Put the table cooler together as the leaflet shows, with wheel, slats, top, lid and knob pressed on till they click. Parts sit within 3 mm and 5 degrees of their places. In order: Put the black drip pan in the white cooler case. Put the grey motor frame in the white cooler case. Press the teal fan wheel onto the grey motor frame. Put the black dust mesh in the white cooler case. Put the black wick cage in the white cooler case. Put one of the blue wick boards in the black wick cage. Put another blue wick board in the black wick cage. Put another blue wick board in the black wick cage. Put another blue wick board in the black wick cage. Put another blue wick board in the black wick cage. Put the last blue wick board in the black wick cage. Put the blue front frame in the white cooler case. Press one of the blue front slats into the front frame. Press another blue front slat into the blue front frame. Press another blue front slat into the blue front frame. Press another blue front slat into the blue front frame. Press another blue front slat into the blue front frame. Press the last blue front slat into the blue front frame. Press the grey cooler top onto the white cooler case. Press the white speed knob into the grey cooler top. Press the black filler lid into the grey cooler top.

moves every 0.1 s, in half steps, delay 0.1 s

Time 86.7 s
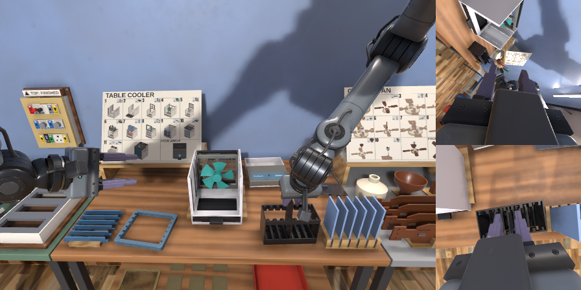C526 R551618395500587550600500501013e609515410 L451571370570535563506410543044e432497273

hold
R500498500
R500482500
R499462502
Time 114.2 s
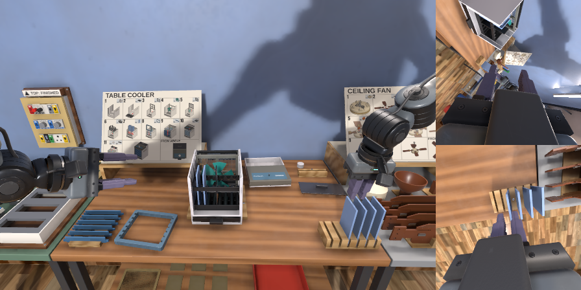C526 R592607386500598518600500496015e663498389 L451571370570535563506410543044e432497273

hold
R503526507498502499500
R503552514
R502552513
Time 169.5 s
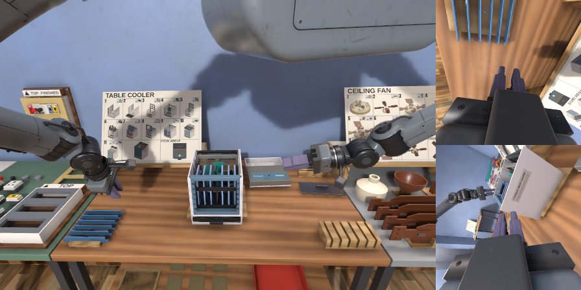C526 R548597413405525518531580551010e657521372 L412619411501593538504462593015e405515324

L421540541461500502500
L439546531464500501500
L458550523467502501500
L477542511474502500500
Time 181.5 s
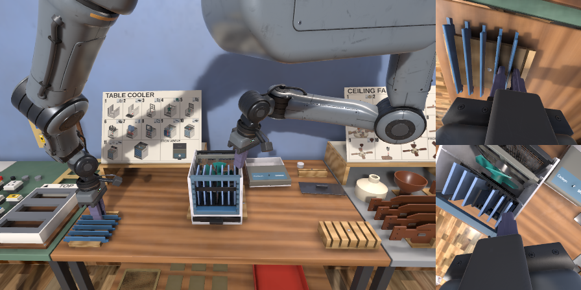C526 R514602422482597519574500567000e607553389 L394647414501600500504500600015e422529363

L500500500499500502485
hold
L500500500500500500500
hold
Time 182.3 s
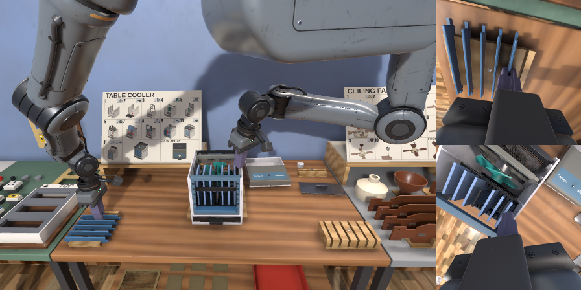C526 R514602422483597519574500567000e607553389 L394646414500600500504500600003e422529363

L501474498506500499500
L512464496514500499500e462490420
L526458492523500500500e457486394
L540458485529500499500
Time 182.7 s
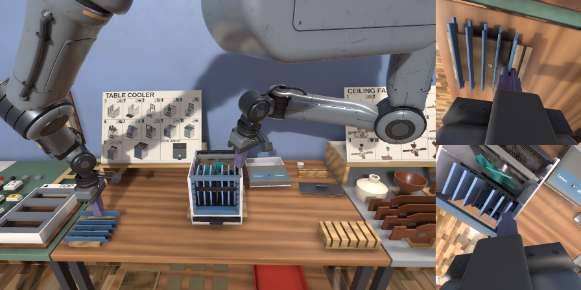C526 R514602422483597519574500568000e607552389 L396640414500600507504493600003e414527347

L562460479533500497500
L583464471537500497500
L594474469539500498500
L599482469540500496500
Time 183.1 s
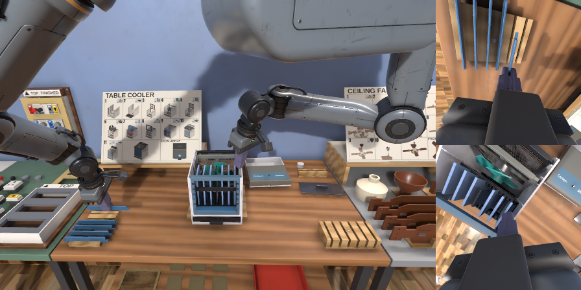C526 R514602422483597519574500568000e607552389 L410632409501595532504468595003e411523321

L598488471540500496500
L599490469539500498500e519496434
L599492472539500498500
L598494473539500498500
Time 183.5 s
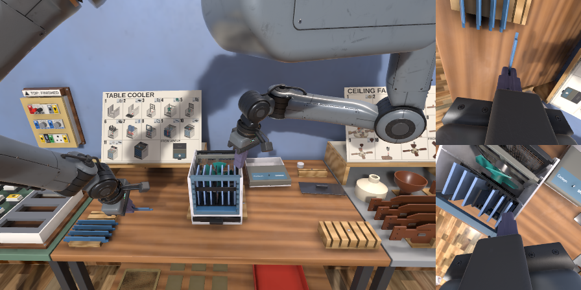C526 R514602422483597519574500567000e607553389 L432629403503582557503443582003e415522306

L598498473538500500500
L598498478538498500500
L601502480538498500500
L601504484538500500500
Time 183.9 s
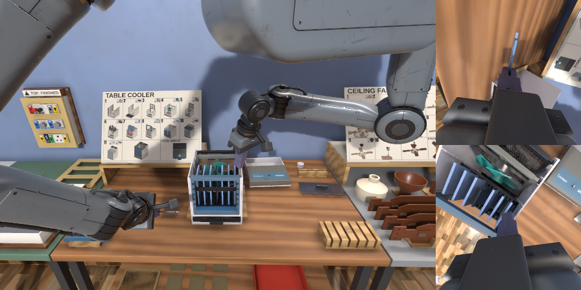C526 R514602422483597519574500567000e607552389 L454628398503563578502422563003e429530297

L602506490538500500500e589552493
L600508493537500497500e593552505
L596508496537500497500e600550512
L589508500536500499500e606548523
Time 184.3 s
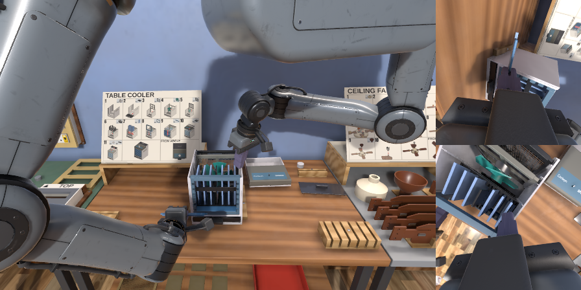C526 R514602422483597519574500567000e607552389 L476629396504538592501407538003e450541297

L578506506536500499500e606544534
L564502514536498499500e603540547
L549498520536500499500e597534560
L534496528529500499500
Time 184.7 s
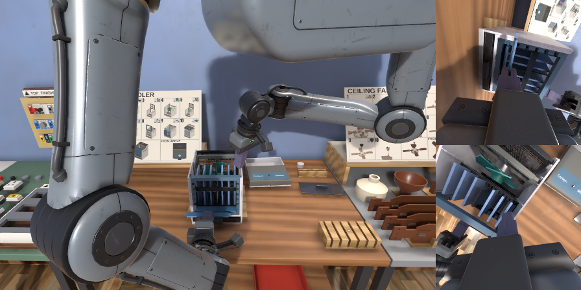C526 R514602422483597519574500567000e607553389 L492630398503511599500401511003e472550307

L519498526515500498500
L507500519506500499500
L500500507
hold
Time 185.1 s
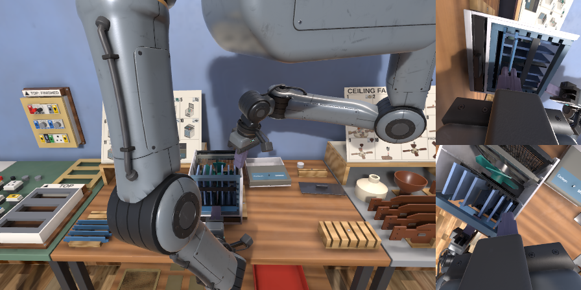C526 R514602422482597519574500568000e607552389 L495629403503500600500400500003e479552313

hold
hold
L500500504502506501500
L499500509502512501500
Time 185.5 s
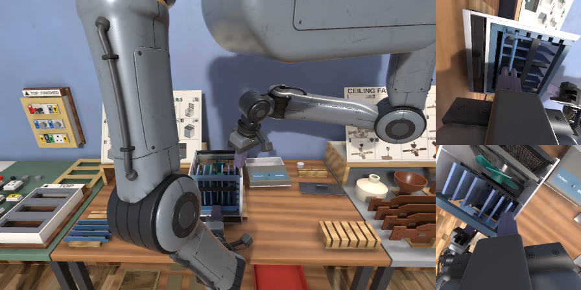C526 R514602422482597519574500567000e607552389 L495629403505500600500400500003e478552314

L500500512500510500500
L501500510
L499500509
L496500507
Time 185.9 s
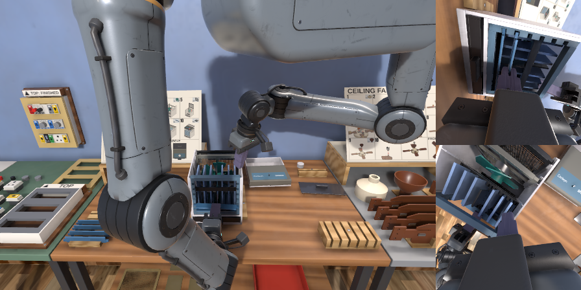C526 R514602422483597519574500567000e607552389 L495629406510499600500400499003e475552315

L497500505500496500500
L501500510500492500500
L504500517500492500500
L504502521
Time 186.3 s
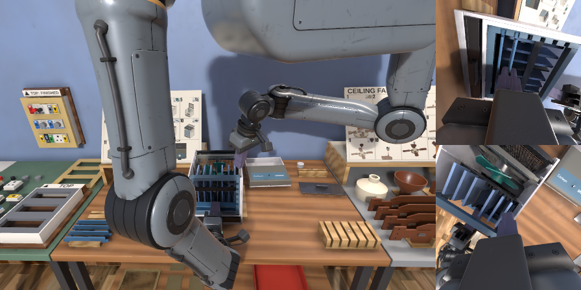C526 R514602422482597519574500567000e607552389 L495629408505499600500400499003e478553317

L503500523500498500500
L501500524
L502502508
L501502491
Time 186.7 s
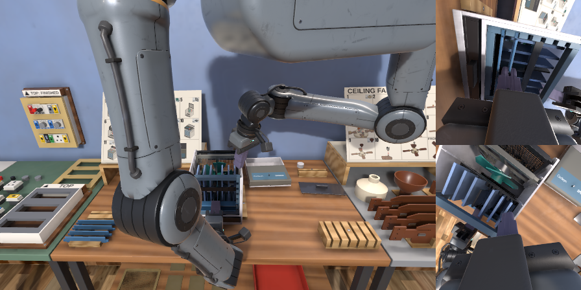C526 R514602422483596520574500568000e607552389 L495629408504499600500400499003e479553317

L500502488
hold
hold
L500502493499500502510
L501502491499500502508
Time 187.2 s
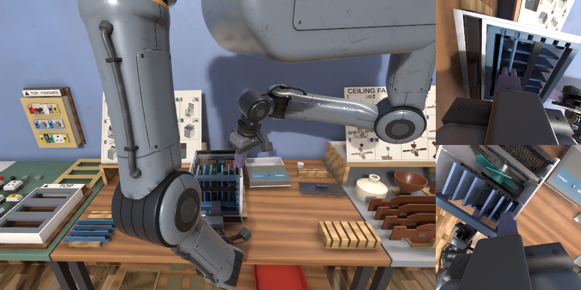C526 R514602422482597519574500568000e607552389 L495629408504499600500400499003e479552317

L501502491500502500500
hold
hold
L499500497
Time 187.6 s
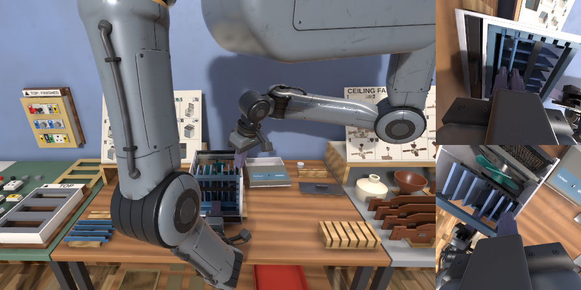C526 R514602422482597519574500567000e607552389 L495629407504500600500400500011e478552316

L499500490500500500504
L498500473
L488500455490500501500
L469498443476500501500
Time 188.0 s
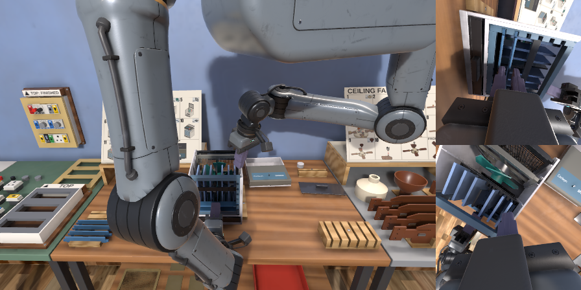C526 R514602422482597519574500568000e607552389 L494629402504502600500400502015e476551311

L449496441466500502500e393462423
L437490450464500501500e384454436
L427486467464500501500e385448451
L419484476464500501500e389442463
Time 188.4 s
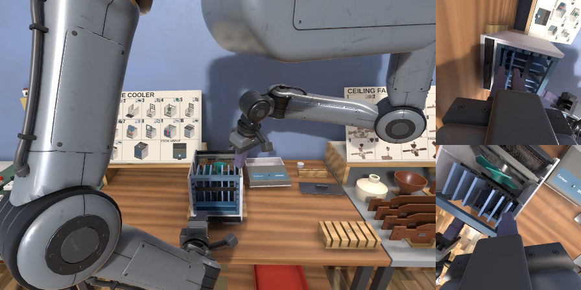C526 R514602422482597519574500567000e607552389 L481627391504529596502404529015e451541296

L412482486464500501500e394438477
L406480492464500501500e398434491
L405480498464500501500
L402482503464500501500
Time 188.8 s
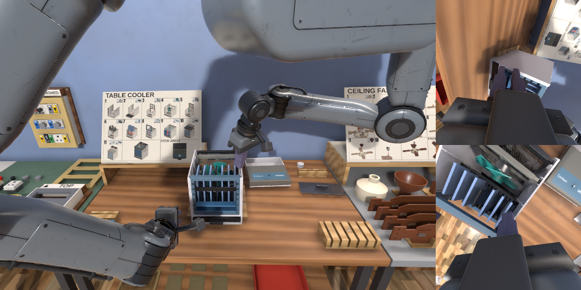C526 R514602422483597519574500567000e607552389 L461623389503554584502416554015e429527293

L403484506464500501500
L399486511464500501500
L402490518464500501500
L404494523462502500500
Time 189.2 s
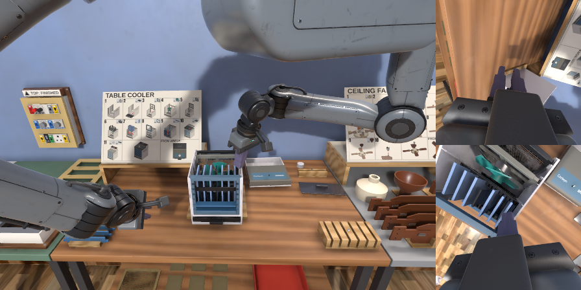C526 R514602422483597519574500567000e607552389 L439620392503575566503434575015e412513299

L402496527462502500500
L400498530463500503500
L405504533463500503500
L405508536461500502500
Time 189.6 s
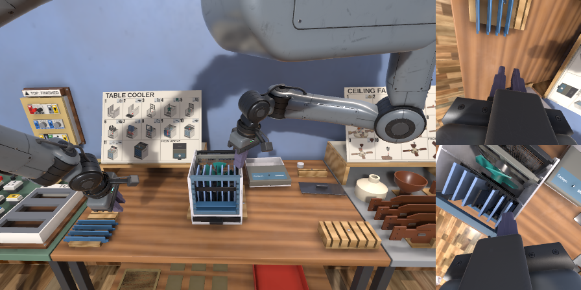C526 R514602422483597519574500567000e607552389 L417620399501590543505457590015e405510310

L408518535462500500500e497536585
L415530535462500500500
L430544530464500501500
L449554525464500501500
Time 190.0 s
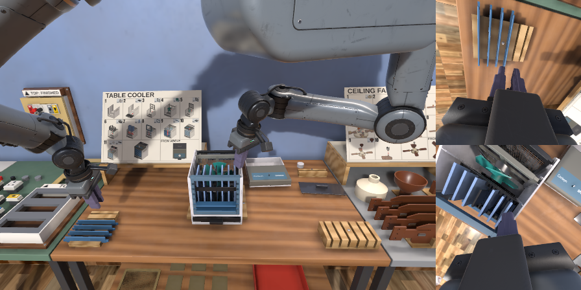C526 R514602422483597519574500568000e607552389 L398626406500599517504483598015e406519330

L470554514469500500500
L490538508479502499500
L498524499488502500500
hold
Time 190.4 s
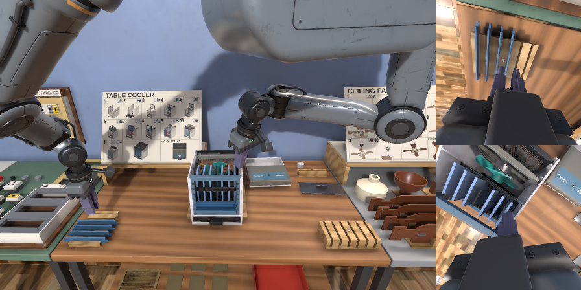C526 R514602422483597519574500568000e607552389 L394634408501600501505499600015e411524348

L501504498499500502500
hold
hold
L501536498
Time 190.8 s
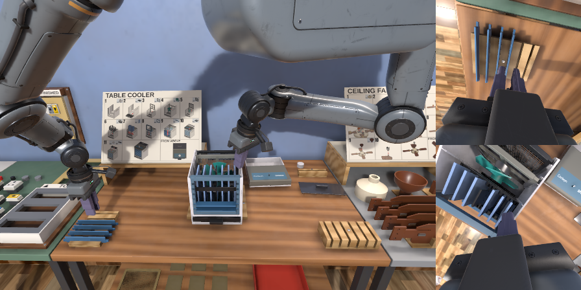C526 R514602422483597519574500567000e607552389 L394634408500600500505500600015e412524348

L501570498
L506564499
L500536500
L498516499
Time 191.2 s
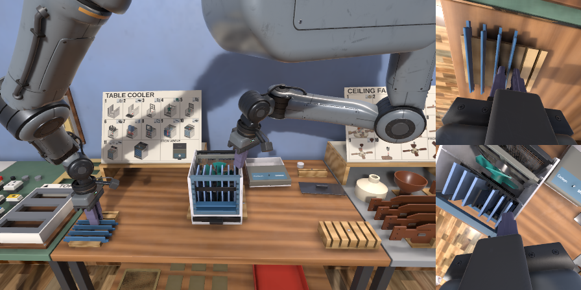C526 R514602422483597519574500567000e607552389 L394646408500600500505500600015e418529355

hold
hold
L499500497500498500485
hold
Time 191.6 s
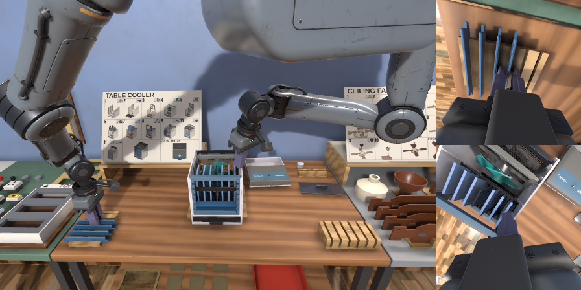C526 R514602422483597519574500567000e607552389 L394647408500600500505500600015e418529356

hold
hold
hold
hold
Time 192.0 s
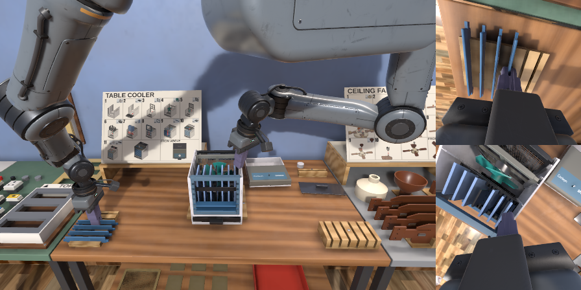C526 R514602422483597519574500567000e607552389 L394647408500600500504500600003e418529356

L500498500
L501482498
L504466498504500500500
L517456492514500499500
L532452487526500500500e459474391
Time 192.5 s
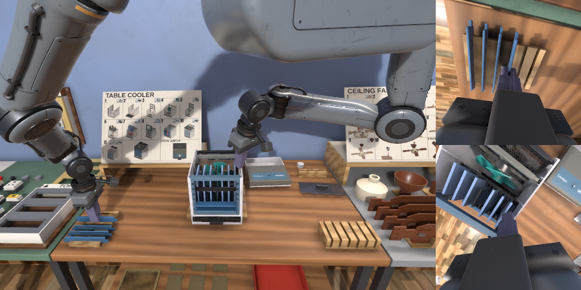C526 R514602422483597519574500568000e607552389 L395641408500600503504497600003e416528351

L544454482534500498500
L555460480537502497500
L567466478537500497500
L578470475537500497500
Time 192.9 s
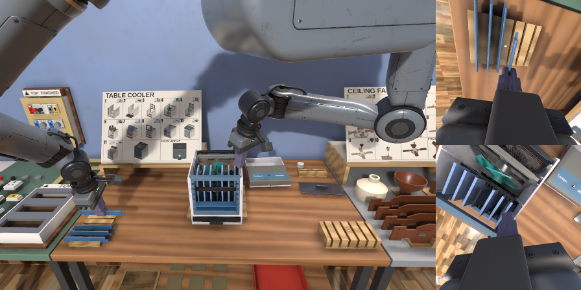C526 R514602422483597519574500567000e607552389 L405632404500596527504473596003e409521327

L585474472539500498500
L592476469540500496500
L597478468540500496500
L597480468539500498500e525502447
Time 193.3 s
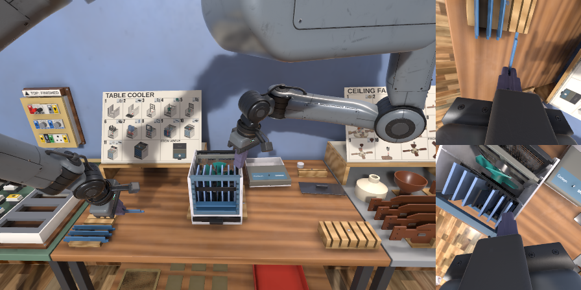C526 R514602422483597519574500567000e607552389 L427625397503583556503444583003e410515305

L599486469538500500500e537520455
L599490472539500501500e552536457
L599494476539500501500
L599498481539498498500
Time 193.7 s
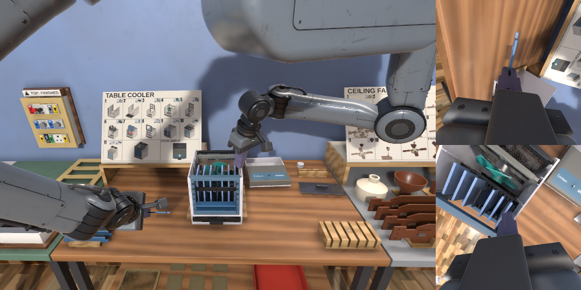C526 R514602422483597519574500567000e607552389 L448622391503564577503423564003e420521296

L600504486539498498500
L601510489538500500500
L600512498538500500500
L599512502536500499500
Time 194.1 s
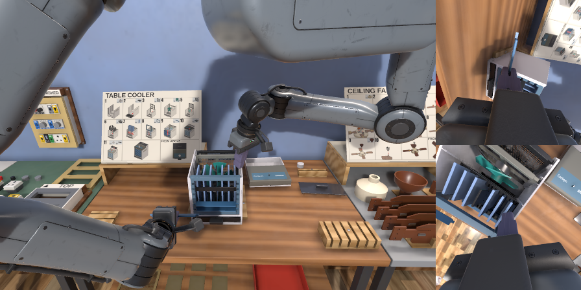C526 R514602422483597519574500567000e607552389 L470624389503539592502408539003e440534292

L598508516536500499500
L594504530536500499500e607558544
L582502543536500499500
L559498553534500498500
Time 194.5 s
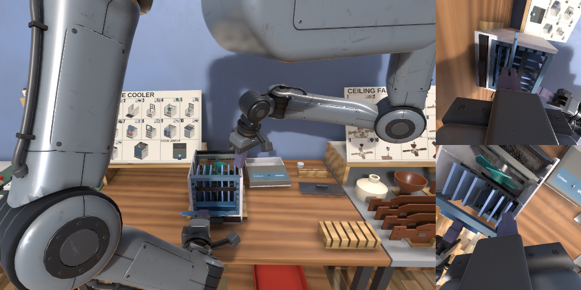C526 R514602422482597519574500567000e607552389 L490625396504512599501401512003e464546301

L536496545524500499500
L514498530512500500500
L503500511
hold
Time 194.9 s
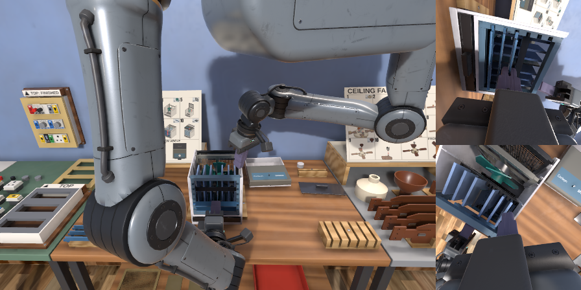C526 R514602422482597519574500567000e607552389 L495624403503500600500400500003e474550309

L500500500501500498500
hold
hold
L501500503499506502500
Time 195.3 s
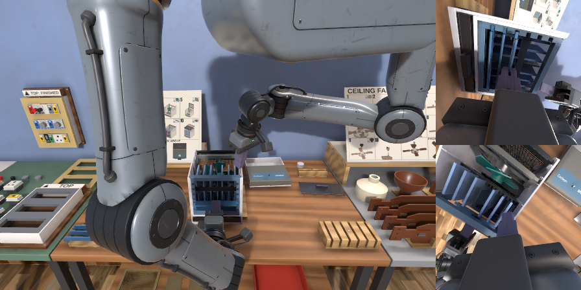C526 R514602422482597519574500567000e607552389 L495624403504500600500400500003e474550309

L500498507499512502500
L498498511500510500500
L500500512
L499500509
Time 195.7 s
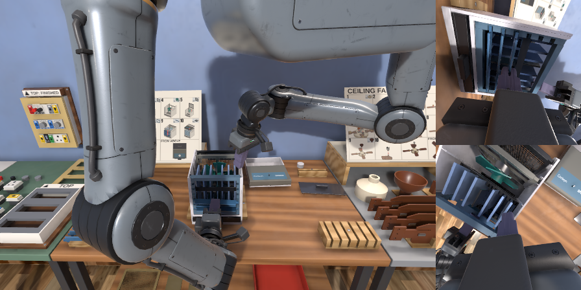C526 R514602422483597519574500567000e607552389 L495624405510500600500400500003e470551310

L497500505
L497502505500496500500
L501502510500492500500
L501500517500492500500
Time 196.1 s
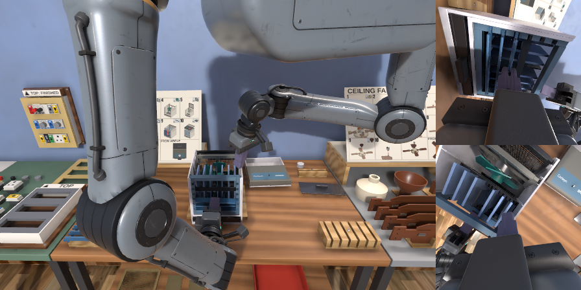C526 R514602422482597519574500567000e607552389 L495624407507500600500400500003e472551312

L504500521500494500500
L503500523
L501500524
L500500507
